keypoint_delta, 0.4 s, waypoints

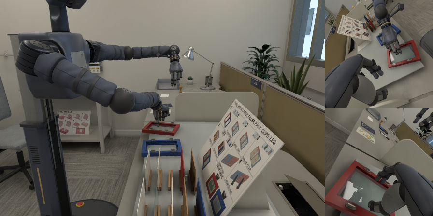R -17 454 1229, 8 98 19, 31 -21 93, 50, tips 15 15 125, 24 79 125, 6 79 125, -10 41 66, -21 39 59. L 65 275 1437, 0 100 0, -5 0 100, 32, tips 15 -23 124, 24 -70 125, 7 -71 126, -10 -40 66, -21 -39 59. Base. Camera 541, 0 29 96, 100 1 0

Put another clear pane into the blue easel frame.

R500492472500500501500500501t499500500i500500500m500500500l500500500 L500500500501500496500501505t500500500i500501500m500500500r500500500l500500500 B500500500
